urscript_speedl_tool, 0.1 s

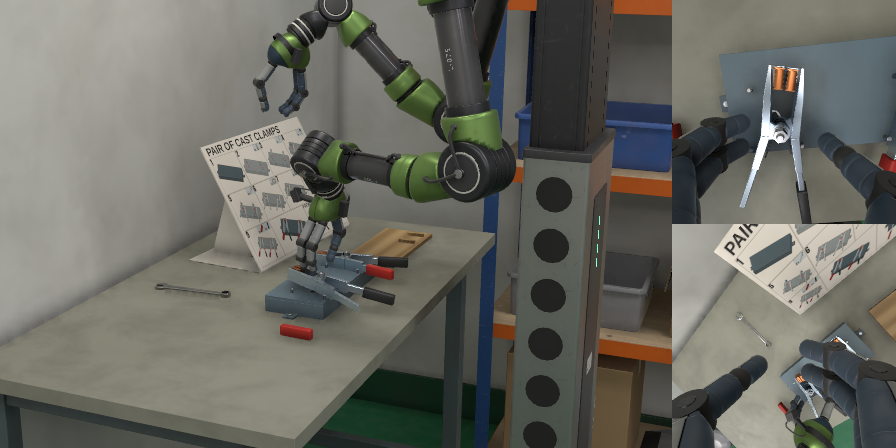R -125 381 2192, -26 97 1, 87 23 44, 27, tips 0 -23 146, 12 22 146, -12 21 146. L -31 651 1992, -15 99 6, 56 3 83, 58, tips 0 38 146, 12 -37 146, -12 -37 146. Base. Camera 1549, 0 28 96, 100 0 0

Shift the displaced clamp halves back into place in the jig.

speedl(in_tool([0.000, 0.000, 0.000, 0.00, 0.00, 0.00]), a=5) # right
rq_move(200) # right
set_thumb([0.000, 0.000, 0.000]) # right
set_index([0.000, 0.000, 0.000]) # right
set_middle([0.000, 0.000, 0.000]) # right
speedl(in_tool([-0.017, -0.009, 0.071, 0.00, 0.00, 0.00]), a=5) # left
rq_move(137) # left
set_thumb([0.000, 0.000, 0.000]) # left
set_index([0.000, 0.000, 0.000]) # left
set_middle([0.000, 0.000, 0.000]) # left
set_base([0.000, 0.000, 0.00])
